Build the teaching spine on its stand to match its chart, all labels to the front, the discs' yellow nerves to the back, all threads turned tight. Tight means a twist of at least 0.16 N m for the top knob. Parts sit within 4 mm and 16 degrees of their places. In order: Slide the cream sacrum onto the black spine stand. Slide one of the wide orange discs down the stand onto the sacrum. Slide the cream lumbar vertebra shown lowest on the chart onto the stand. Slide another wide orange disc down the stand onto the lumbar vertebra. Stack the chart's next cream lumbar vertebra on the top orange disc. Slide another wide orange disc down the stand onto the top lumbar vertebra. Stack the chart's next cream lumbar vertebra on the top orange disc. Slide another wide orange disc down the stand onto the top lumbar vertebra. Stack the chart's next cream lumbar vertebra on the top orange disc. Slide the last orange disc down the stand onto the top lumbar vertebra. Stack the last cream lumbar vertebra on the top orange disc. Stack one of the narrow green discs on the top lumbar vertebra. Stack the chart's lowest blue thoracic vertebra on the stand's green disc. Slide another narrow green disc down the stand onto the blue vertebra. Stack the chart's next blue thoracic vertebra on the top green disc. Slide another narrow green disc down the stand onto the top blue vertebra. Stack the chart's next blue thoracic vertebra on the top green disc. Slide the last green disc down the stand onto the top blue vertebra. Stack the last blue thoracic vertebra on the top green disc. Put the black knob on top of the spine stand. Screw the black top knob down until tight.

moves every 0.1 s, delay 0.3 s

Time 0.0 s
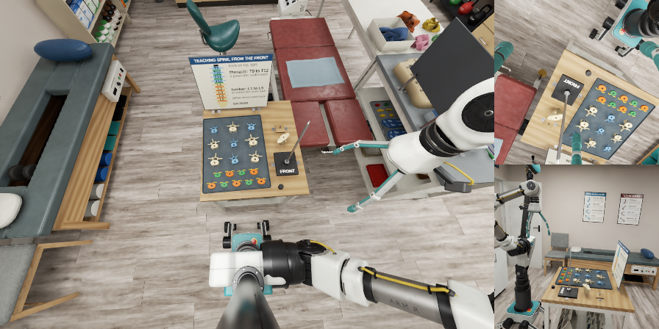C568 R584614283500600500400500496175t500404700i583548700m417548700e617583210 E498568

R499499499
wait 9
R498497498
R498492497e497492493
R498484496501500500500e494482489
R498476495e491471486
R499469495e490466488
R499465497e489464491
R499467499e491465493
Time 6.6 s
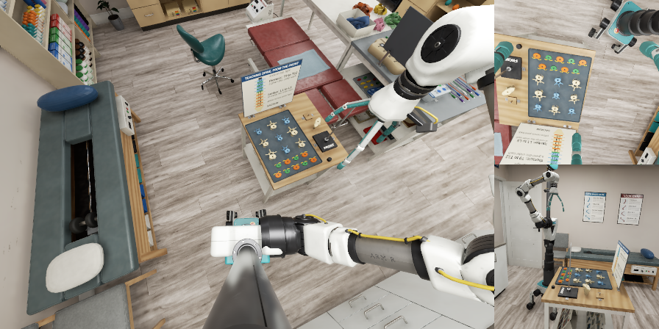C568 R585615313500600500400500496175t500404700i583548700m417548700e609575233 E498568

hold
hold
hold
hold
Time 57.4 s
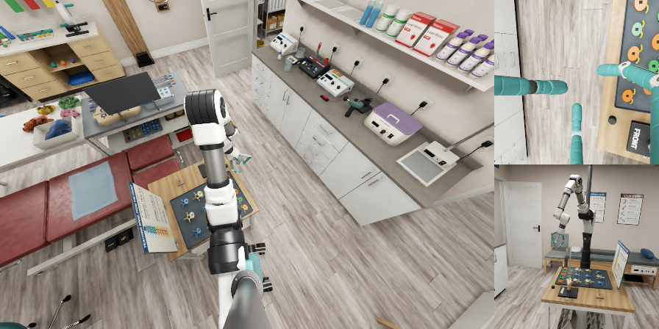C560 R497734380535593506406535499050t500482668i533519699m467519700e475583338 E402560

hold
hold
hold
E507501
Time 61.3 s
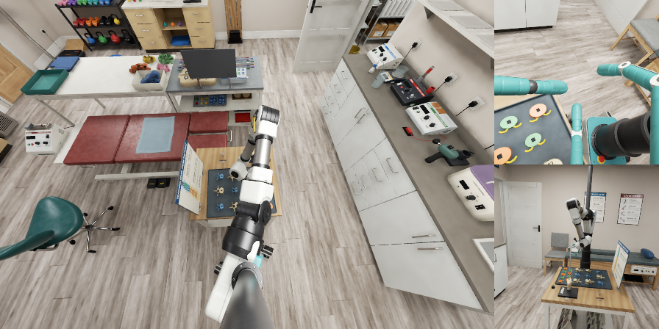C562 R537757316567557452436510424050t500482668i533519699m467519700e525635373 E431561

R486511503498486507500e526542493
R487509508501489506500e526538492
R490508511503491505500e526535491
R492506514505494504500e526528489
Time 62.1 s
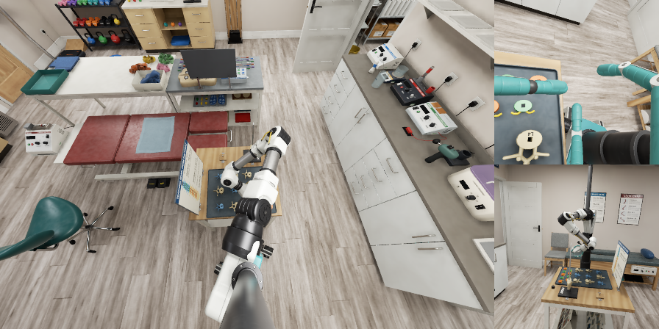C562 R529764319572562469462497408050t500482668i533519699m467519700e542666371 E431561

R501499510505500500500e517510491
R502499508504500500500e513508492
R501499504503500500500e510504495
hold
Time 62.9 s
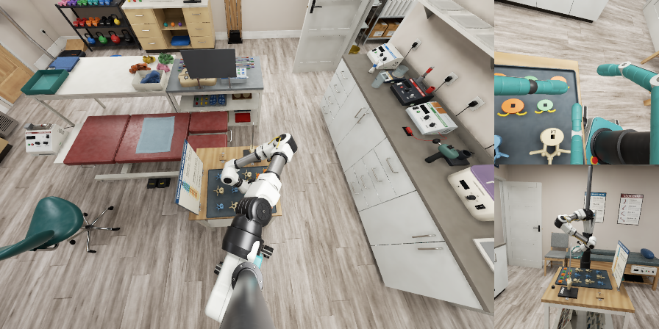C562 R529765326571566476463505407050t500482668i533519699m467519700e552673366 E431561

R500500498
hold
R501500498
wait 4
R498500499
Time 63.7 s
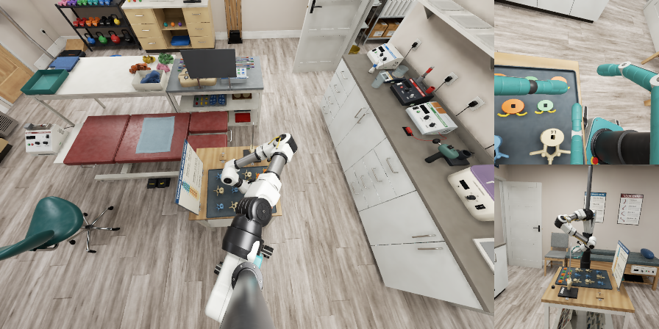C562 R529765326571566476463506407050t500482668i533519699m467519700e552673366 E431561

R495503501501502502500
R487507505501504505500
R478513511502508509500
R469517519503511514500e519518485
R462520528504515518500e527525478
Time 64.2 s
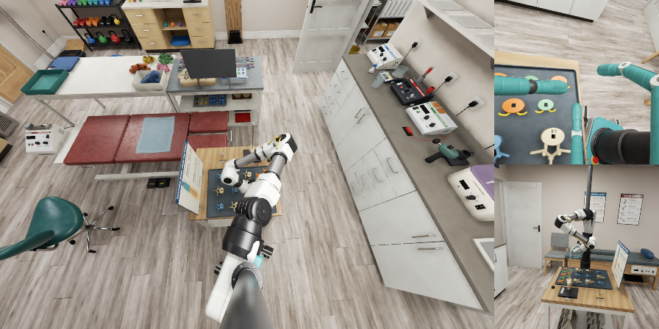C562 R529765327571566475463506407050t500482668i533519699m467519700e552673366 E431561

R458522538505518521500e532531472
R457521550507522524500e534534467
R461519561508525526500e532537463
R469516571510528527500e532539458
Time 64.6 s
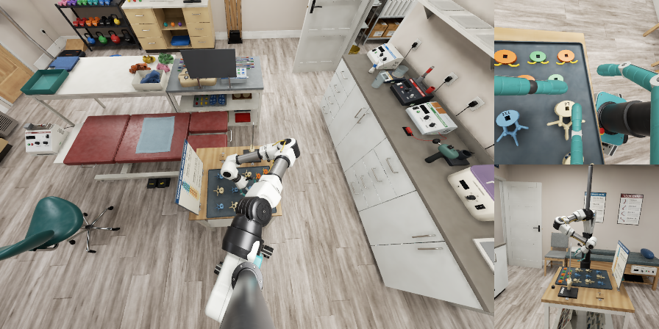C562 R518772333556577469450501413050t500482668i533519699m467519700e557678362 E431561

R483513578511530526500e531541453
R500511581512532525500e528543448
R519511580513533523500e525543445
R538513575513534521500e521542442
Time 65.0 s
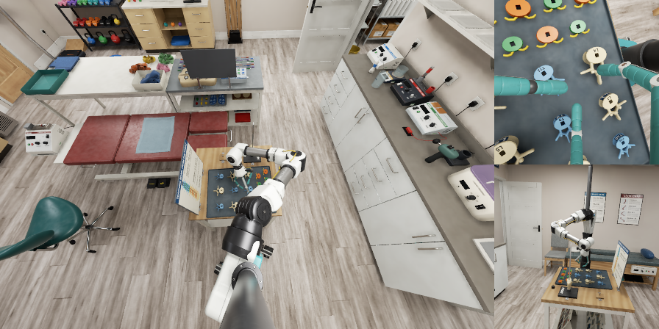C562 R503779352523591464429490430050t500482668i533519699m467519700e567689351 E431561

R554516565512534518500e517540442
R566518553511533515500e512536444
R573521539509531512500e507533447
R575523525508528509500e504528451
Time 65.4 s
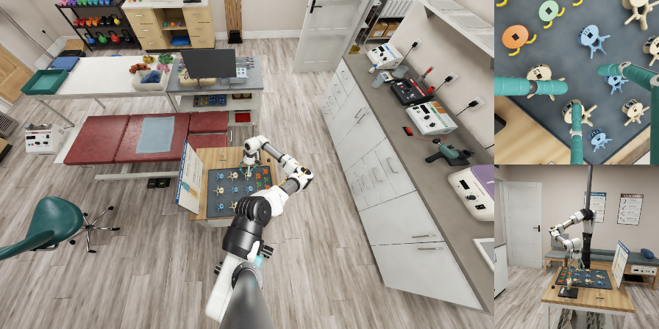C562 R505784379487596474412476458050t500482668i533519699m467519700e575703334 E431561

R570523513506524507500e501524457
R560521504505520504500e499520465
R548518499504516503500e498515474
R532513497502511501500e498510484
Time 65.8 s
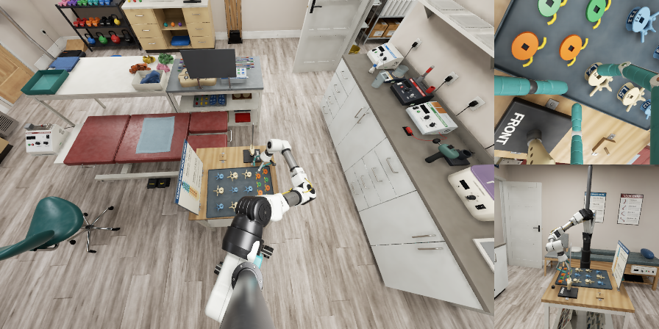C562 R526790393467594491407466487050t500482668i533519699m467519700e579714316 E431561

R518507497
R507502499
hold
hold
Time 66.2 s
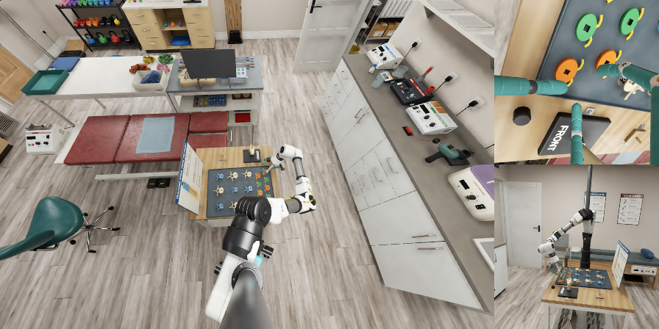C562 R541796395462593500407462501050t500482668i533519699m467519700e579719306 E431561

hold
R498499499501500500500
hold
R500501499
R503507500
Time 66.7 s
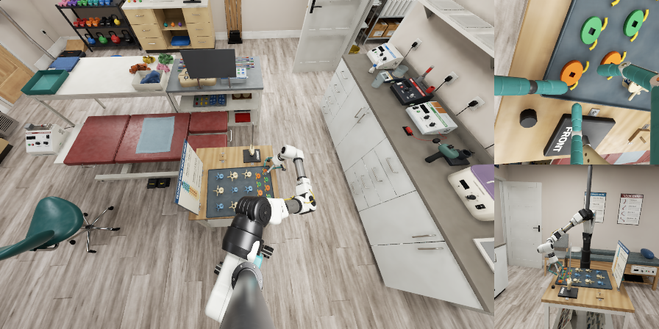C562 R543797395463593500407463502050t500482668i533519699m467519700e579719305 E431561

R506515500500501500500
R505522500
R504524500
R501522499
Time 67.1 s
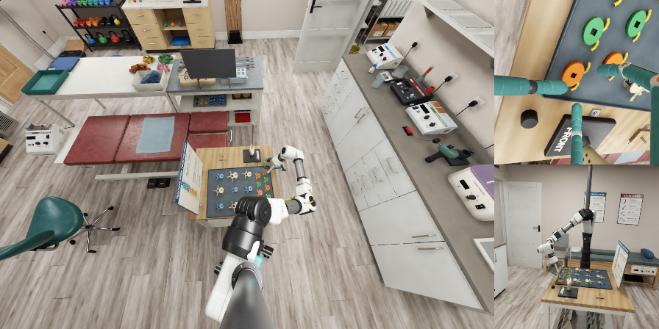C562 R544798395462593501407462502050t500482668i533519699m467519700e579719304 E431561

R500517499
R499510499
hold
hold
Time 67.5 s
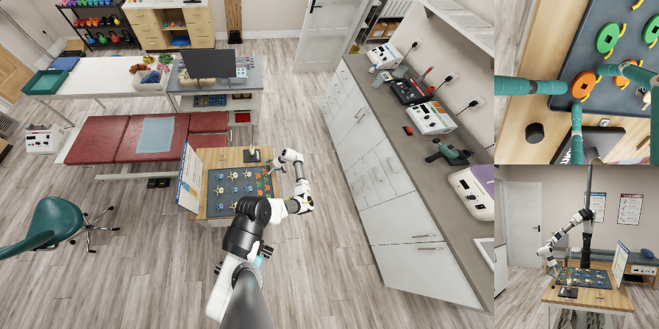C562 R545806395462593501408462503050t500482668i533519699m467519700e577721305 E431561

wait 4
R499498500
hold
hold
hold
Ri496498500m504498500
Rm504497500
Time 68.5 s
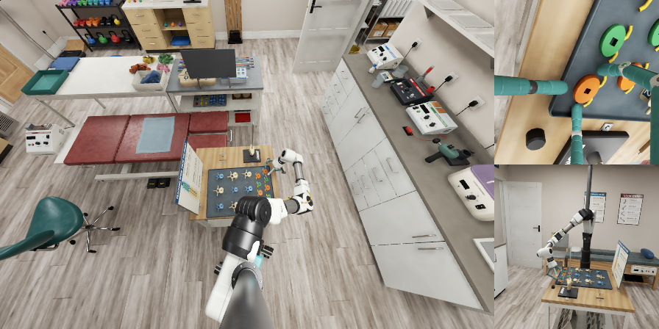C562 R545807395462593501407462503050t500482668i533519699m467519700e576722305 E431561

Ri496498500m504497500
Ri496498500m504497500
Ri496498500m504497500
hold
Ri496498501
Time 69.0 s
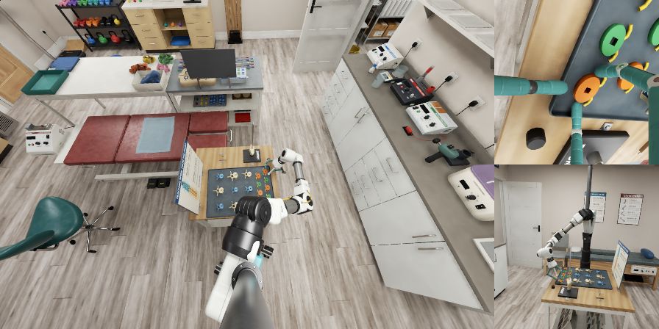C562 R545807395462593501407462503045t500482668i529517699m471517700e576722305 E431561

hold
Ri495499500
Ri497499500m504500500
hold
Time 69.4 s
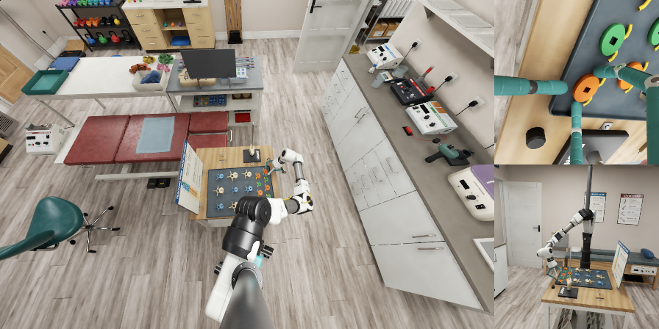C562 R545807395462593501407462503042t500482668i528516700m472515700e576722305 E431561

hold
R498499500i496498499
hold
hold
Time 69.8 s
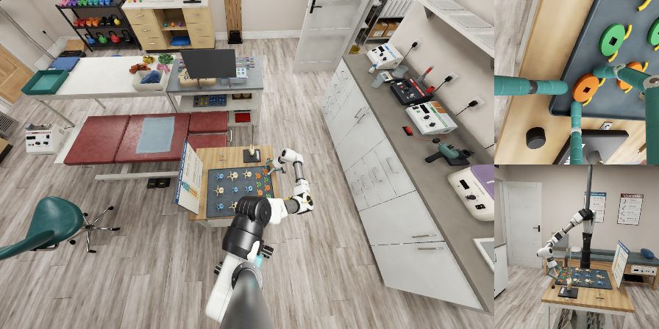C562 R545807395462593501408462503042t500482668i528516701m472515700e576722306 E431561

hold
R499499499
hold
hold
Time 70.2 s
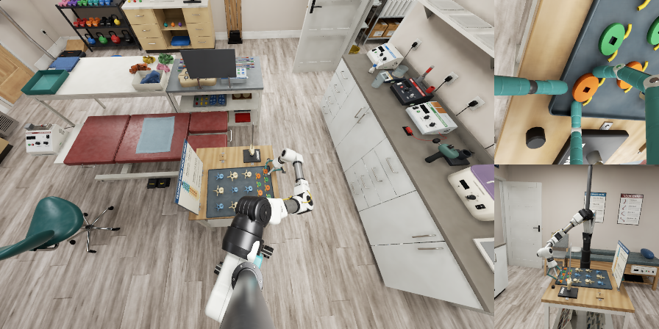C562 R545807395462593501407462503042t500482668i528515700m472516701e576722306 E431561

Ri493498499m507497499
Rm507498499
Ri492499499m508498499
Rm508499499
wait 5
R498489499
R498478499
R498462499e508490502
R496449498e511487502
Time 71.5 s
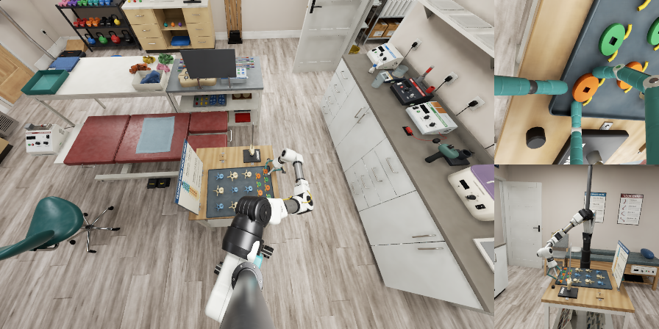C562 R545807395462593501407462503042t500482668i527515700m472516701e576722306 E431561

R494439497500499500500e513484502
R491433495e515481503
R489430495500498500500e515479506
R488428495499498500500e514478509
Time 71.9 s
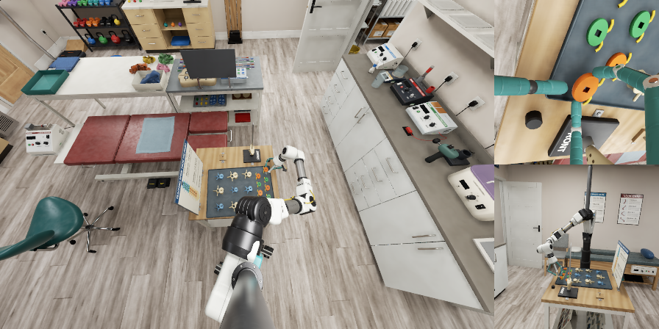C562 R545796395463593502407463503041t500482668i527515701m472515701e579719304 E431561

R486428498499497500500e511478515
R485429501
R483430506
R481431510500498500500
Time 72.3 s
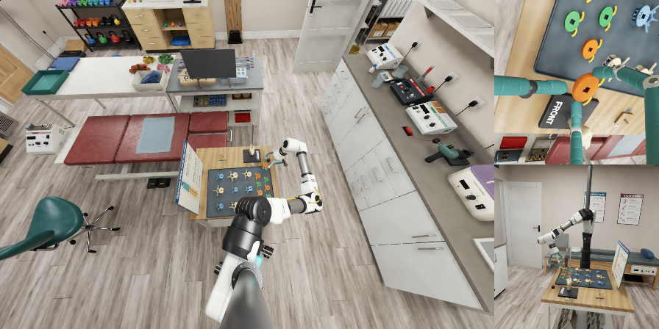C562 R542773394463593501407463501041t500482668i527515701m472515701e584713304 E431561

R480431513500498500500
R479432516500498501500
R479432518499498501500e494474543
R479433519
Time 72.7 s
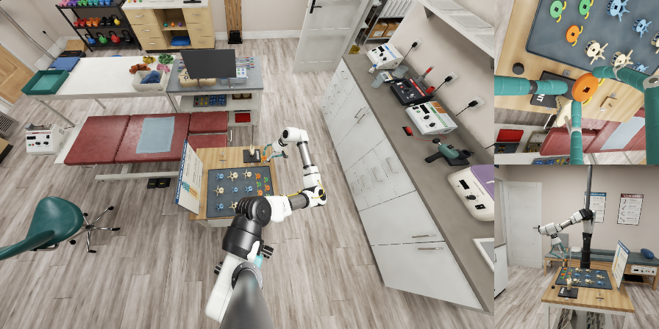C562 R537751396463593500407463500041t500482668i527515701m472515701e587705310 E431561

R479433519500498500500
R479433520
R479434521500498500500
R478436525
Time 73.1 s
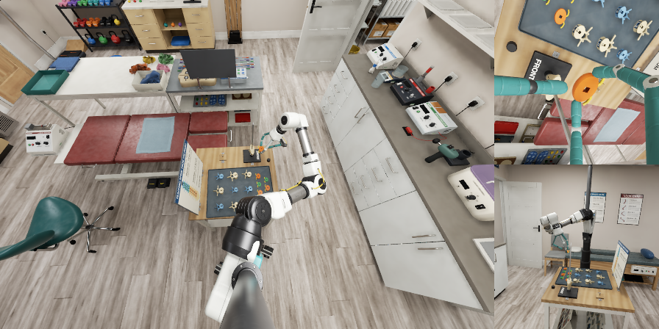C562 R531730402462593499407462498041t500482668i527515701m472515701e587697322 E431561

R477445534500498500500
R477455544
R478470552e462470550
R480482554500499500500e458477546
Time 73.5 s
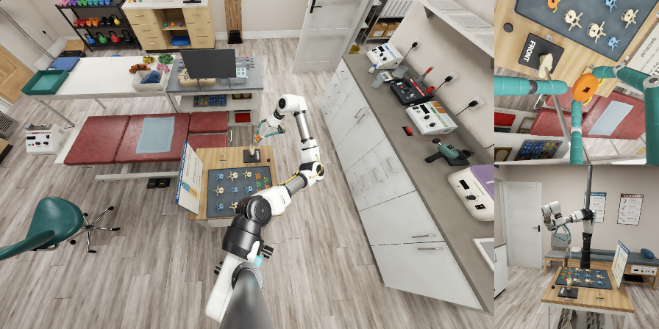C562 R524709409462593498407462496041t500482668i527515701m472515701e583686336 E431561

R484492548
R488497537501499499500
R493499522
hold
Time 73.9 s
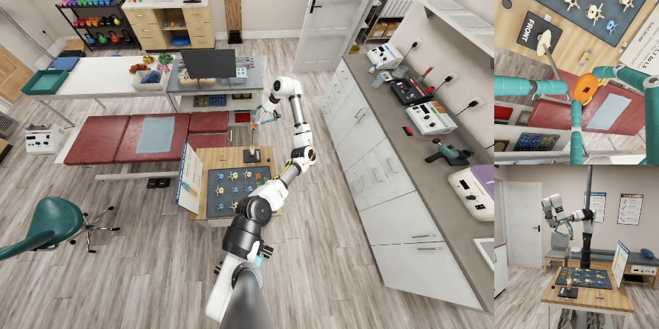C562 R518699425462592497408462495041t500482668i527515701m472515701e572676351 E431561

hold
hold
hold
hold
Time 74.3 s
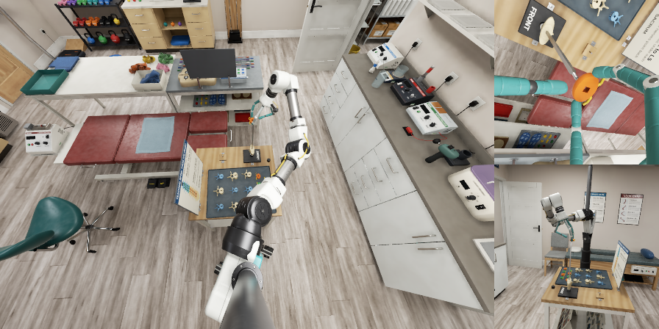C562 R516699433463593497407463494041t500482668i527515701m472515701e565672357 E431561

hold
R500498498
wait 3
R500500498
R501502498500501500500
R501504497
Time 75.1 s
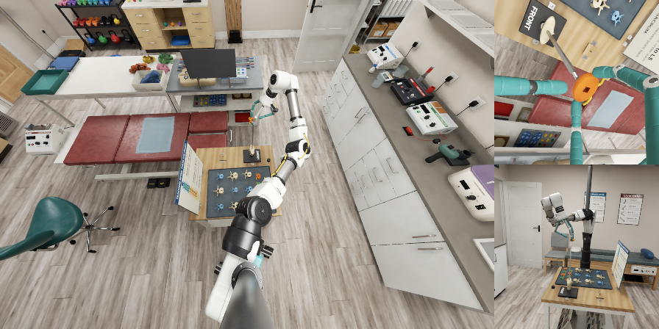C562 R516699433463593498407463494041t500482668i527515701m472515701e565672357 E431561

R502505497501502500500
R502506497
R502506498
R501506499
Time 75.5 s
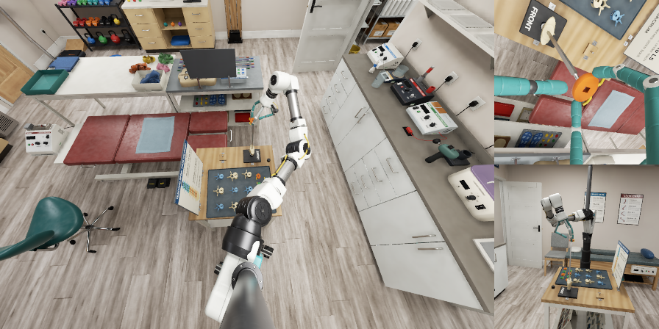C562 R516700433463593498407463495041t500482668i527515701m472515701e566672356 E431561

R500506499
R499506498
R499505498
R499503498
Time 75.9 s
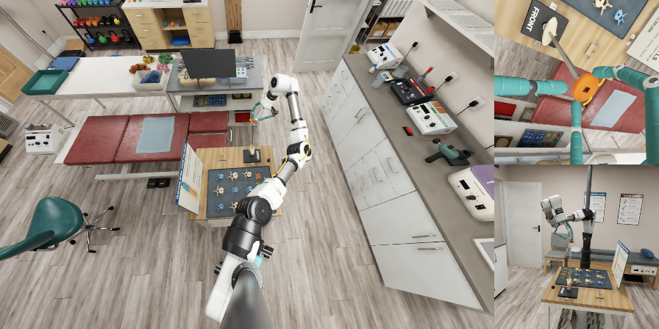C562 R517702433463593499407463496041t500482668i527515701m472515701e567674355 E431561

hold
hold
hold
R500505498
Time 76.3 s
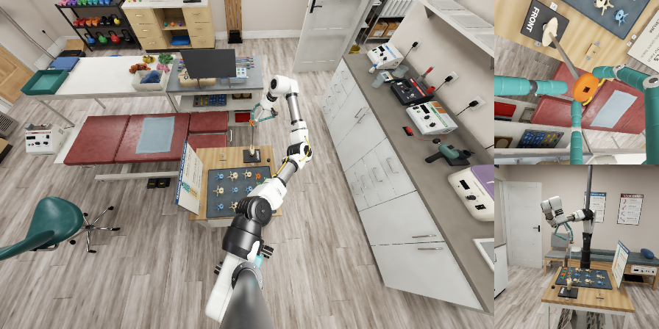C562 R517704433463593499407463496041t500482668i527515701m472515701e567675355 E431561

R500512498
R500519498
R499523499
R499530499
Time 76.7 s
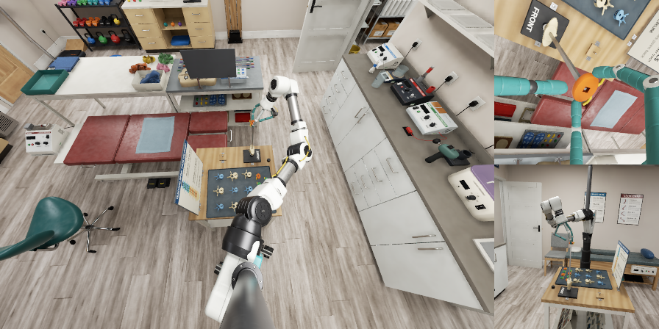C562 R517705433463593499407463496041t500482668i527515701m472515701e568675355 E431561

R499538499
R499550498
R499559498
R499566498
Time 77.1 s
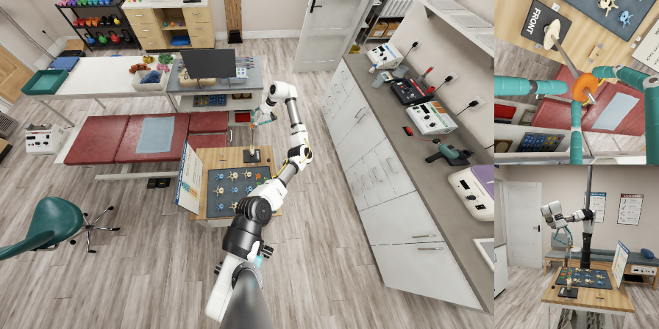C562 R517714433463593499407463496041t500482668i527515700m472515701e569678353 E431561

R499570498
R499572498
R499572499
R499572498
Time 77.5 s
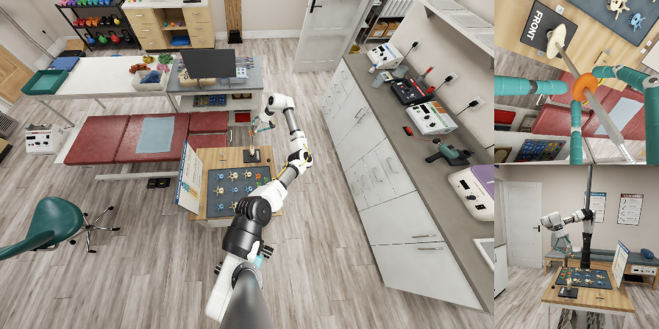C562 R517733433463593499407463496041t500482668i527515700m472515701e570684350 E431561

R499570498
R499565498
R499557498e483523501
R499544499
